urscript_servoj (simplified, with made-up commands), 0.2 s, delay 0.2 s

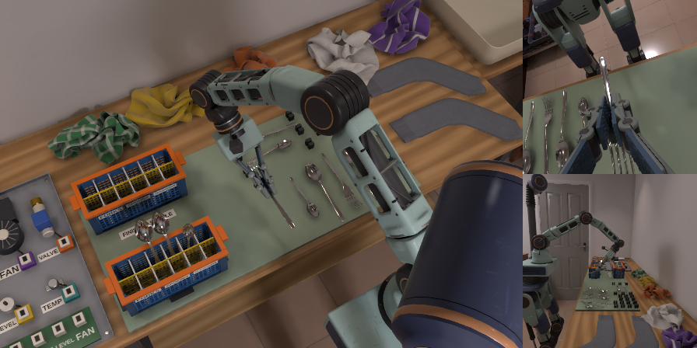R joints -7 54 15 76 -10 92 25, 437 107 987, -62 -19 -76, -5 98 -21, 6. Torso joints 431. Base. Camera -107 456 2134, 44 -27 -86, -49 -87 2
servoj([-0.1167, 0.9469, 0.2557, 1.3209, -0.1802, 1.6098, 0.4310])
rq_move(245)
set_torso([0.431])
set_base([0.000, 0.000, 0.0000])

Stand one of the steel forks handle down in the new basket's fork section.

servoj([-0.4009, 0.7529, 0.2663, 1.4099, -0.2799, 1.5306, 0.7800])
rq_move(255)
set_base([0.000, 0.000, -0.0002])
